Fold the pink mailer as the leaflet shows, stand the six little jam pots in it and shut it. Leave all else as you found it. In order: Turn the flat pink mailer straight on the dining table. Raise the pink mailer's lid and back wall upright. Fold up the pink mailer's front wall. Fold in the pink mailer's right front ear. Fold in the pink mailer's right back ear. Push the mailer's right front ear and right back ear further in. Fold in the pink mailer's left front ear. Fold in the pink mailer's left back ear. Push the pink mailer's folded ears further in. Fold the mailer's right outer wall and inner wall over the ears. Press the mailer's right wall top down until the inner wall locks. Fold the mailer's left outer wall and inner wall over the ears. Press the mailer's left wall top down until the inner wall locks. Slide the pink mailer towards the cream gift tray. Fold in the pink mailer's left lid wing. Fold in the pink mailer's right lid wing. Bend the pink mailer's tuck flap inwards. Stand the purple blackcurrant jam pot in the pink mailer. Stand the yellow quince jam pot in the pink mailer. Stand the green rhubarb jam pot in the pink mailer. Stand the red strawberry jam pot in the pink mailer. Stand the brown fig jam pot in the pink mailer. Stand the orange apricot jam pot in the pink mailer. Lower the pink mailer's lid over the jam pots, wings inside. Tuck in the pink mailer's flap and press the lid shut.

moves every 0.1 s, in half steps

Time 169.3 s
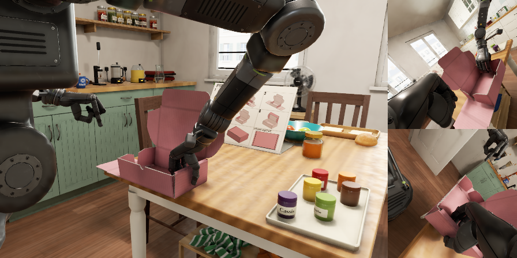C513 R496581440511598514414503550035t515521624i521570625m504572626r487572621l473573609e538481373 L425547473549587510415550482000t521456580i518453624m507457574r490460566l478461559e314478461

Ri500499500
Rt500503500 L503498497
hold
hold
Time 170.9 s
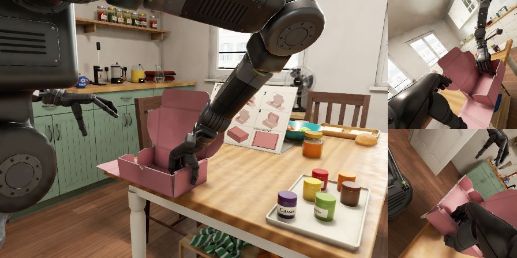C513 R496581440511598514414503550034t515523624i521572625m504572626r487572621l473573609e538481373 L425547473549587510415550482096t515511623i521395624m504397625r488400623l472402605e314478461

Lr500493498l500491496
Lt500501500
Ri500498500
Rt500501500
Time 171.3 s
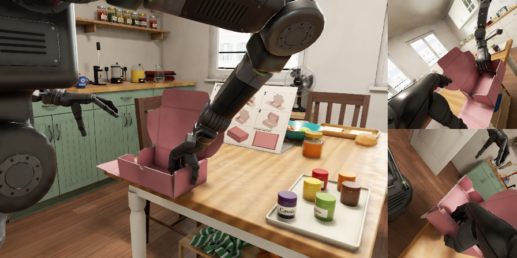C513 R496581440511598514414503550034t515523624i521572625m504572626r487572621l473573609e538481373 L425547473549587510415550482096t515512623i521394624m504393625r488393621l472396603e314478461

R501500498t500499501i500501501m500495500r500495500l500495500
R501502498t500499500i500502500
Rm500494500r500495500l500495500
Rt500507499i499496499m500498499r500497500l500497500
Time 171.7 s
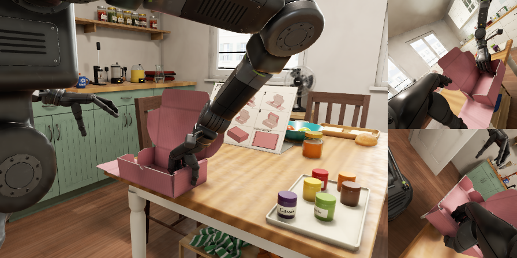C513 R496581440511598514414503550033t515522624i521573625m504567626r488566621l473568609e538481373 L425547473549587510415550482096t515512623i521394624m504393625r488393621l472396603e314478461

R502500499t501519496i499490498m500496498 L502498499
Rt502522494i499488498m500495498
Rt502519494i500490498m500494498
Rt501513495i500489497m500493497
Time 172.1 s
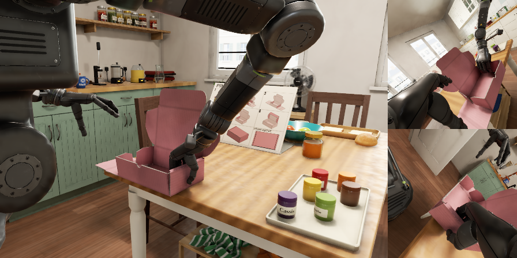C513 R496582440511598514414503550013t515537621i521565624m504563624r488565621l473567609e538481372 L425547473549587510415550482096t515512623i521394624m504393625r488393621l472396603e314478461

Ri500489497
Rt502513496i500487497m500492498r500496500l500496500
Rt502513496
Rt502515495i499488496m501493498r500496500l500496500
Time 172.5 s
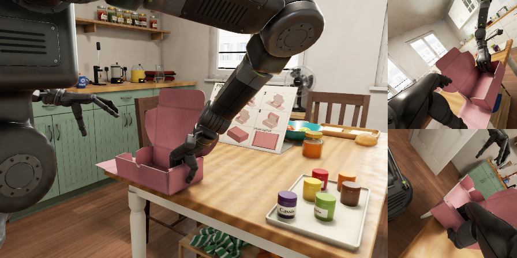C513 R496581440511598514414503550005t515540621i521561624m504559623r488561621l473563609e538481372 L425547473549587510415550482096t515512623i521394624m504393625r488393621l472396603e314478461

Rt503515495i499487496m501492498r500496500l500496500
Rt503516494i499486495
Rt503517493i499485494m500491497r500497500l500497500
Rt503520492i499484494m500490496r500498500
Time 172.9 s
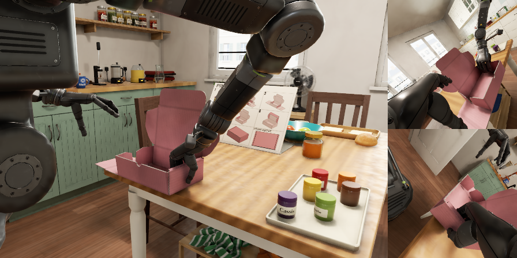C513 R496581440511598514414503550004t515540621i521560624m504558624r488557621l473559609e538481372 L425547473549587510415550482096t515512623i521394624m504393625r488393621l472396603e314478461

Rr500498500l500498500 Lt517489503i501493497m500497500r500499500
Ri499484494r500498500 Lt546464498i502482491m500484497r499492498l499497499
Rt504521491i499483494m501490496r500498500l500498500 Lt558434480i504470480m500468489r498484493l495492495
Lt537416460i504472478m500468486r496470482l491486489
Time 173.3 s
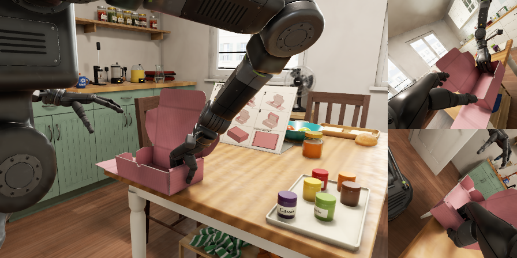C513 R496581440511598514414503550004t515540622i521559625m505557625r487556622l473557609e538481373 L425547473549587510415550482079t573463613i524369610m504368619r486380616l469391599e314478461

Rt504522490i500482493m500489495r501495498 Lt496421456i503484486m501473482r496477485l491487488
Lr497487490l494491491
Rt503524490m500489495l499499500 Lt483480489i501497497r499493493
Lt493497500i497509508m500506505r499496496l498497496
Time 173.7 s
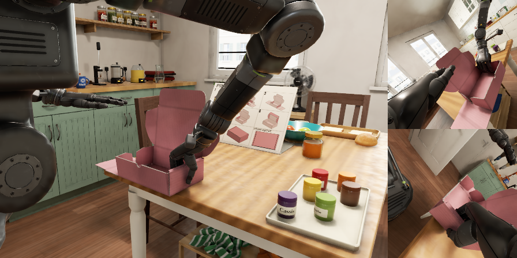C513 R496581440511598514414503550003t516539623i523559625m504556625r488554621l472556609e538481373 L425547473549587510415550482031t561400577i526358599m505348604r483359601l461379588e314478461

Lt495512508i491537525m499540521r500516510l499506504
Lt489526512i491569527m500588508r504569517l505541516
Lt478539507i496579513m501592469r507595483l513573496
Lt469543495i499551501m502559452r506572454l515567467
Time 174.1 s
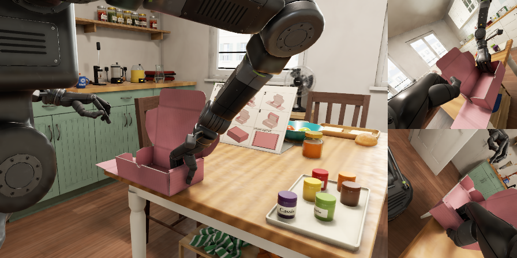C513 R496581440512598514414503550003t516539623i523559625m504556625r488554621l472556609e538481373 L425547473549587510415550482000t541431588i517437628m505449598r488447602l473443597e314478461

Lt477529494i500522497r504529456l504536459
Lt486517495m501503489
Ri497482492r500497499 Lm500501494r500501493l503501493
L504498495t497503498i500502499m500500496r500500495l501500495
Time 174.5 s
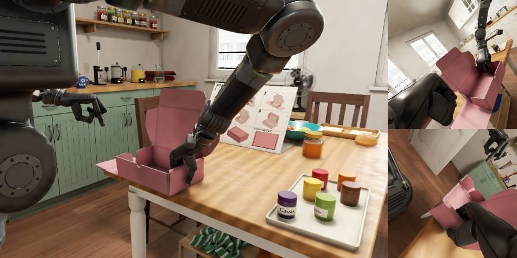C513 R496581440512598514414503550003t515539623i521559625m504556625r488554621l472556609e538481373 L425547473549587510415550482000t522455581i517448626m506456576r490460568l477462563e314478461

Rt503525488i498481491 L522502481501500498500i500504499l501499496
Rt504528486i499479490m501489494r500496498 L544506463502498494500
L568512445502496492500
L582516432503496490500
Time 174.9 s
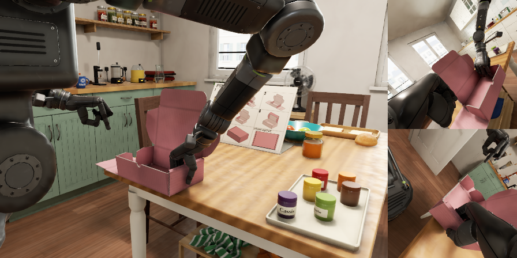C513 R496581440512598514414503550003t517539623i524558625m504556625r487553621l472556609e538481373 L435549465552585512418553481000t521456580i517451625m506456574r490460566l478461560e318486463

Rm501489495r501497499 L591518425503496490500i500501500
L591518423503496490500
L593516423505496491500
L593516423505496491500
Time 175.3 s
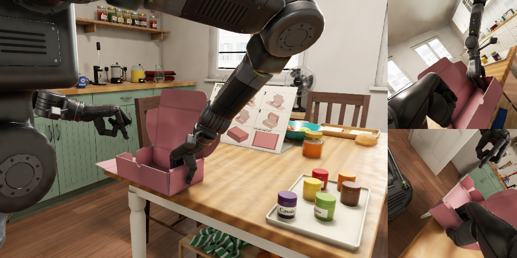C513 R496581440512598514414503550003t517539623i525558625m504555625r488554621l472556609e538481373 L453553451557581515422559480000t521456580i517453624m506456574r490460566l478461560e332505466

L593516423503496490500
L590518426503496490500
L585520437502496492500
Ri495478490 L579520450502498494500
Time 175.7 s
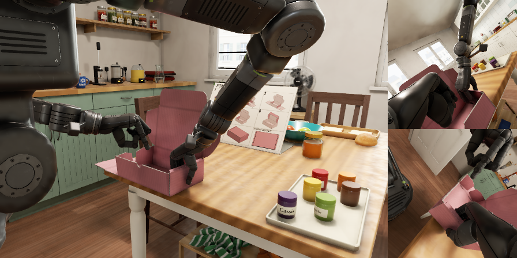C513 R496581440511598514414503550003t517539623i524558625m504555625r488554621l472556609e538481373 L470557438561577517426564479000t521456580i517453624m506456574r490460566l478461560e351523462

L573520463
L567522470
L556522479
L543520488
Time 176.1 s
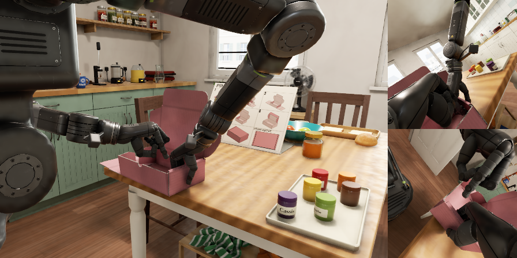C513 R496582440511598514414503550003t516539623i520558625m504555625r488553621l472556609e538481373 L483561433562577518426564479000t521456580i517453624m506456574r490460566l478461560e364531458

R498498499 L531520494
L521520498
L514520502
L508516502
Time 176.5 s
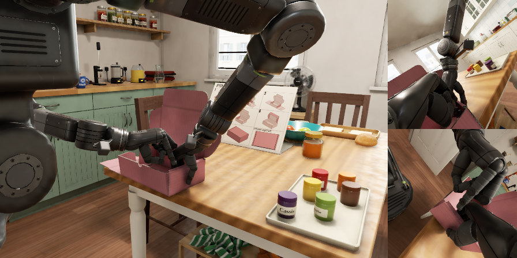C513 R496582440511598514414503550003t516539623i520558625m504555625r488553621l472556609e538481373 L487565433562577518426564479000t521456580i517453624m506456574r490460566l478461560e369534456

L503514503
L500514500
L498514499
Rt502528486i500479489m501490495 L498514499
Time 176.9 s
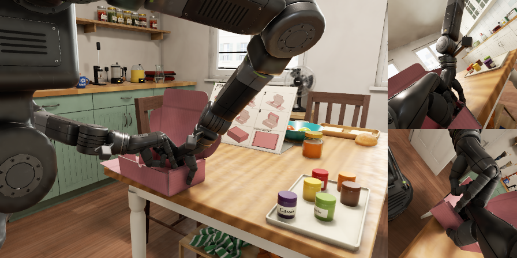C513 R496582440511598514414503550003t516539623i520558625m504555625r488553621l472556609e538481373 L487567433562576518427565479000t521456580i517453624m506456574r490460566l478461560e369534455

L498512499
hold
hold
Rt501525489i502482492m501493497 Li500499500m500501499
Rt500518493i502486494m500495498r500499499
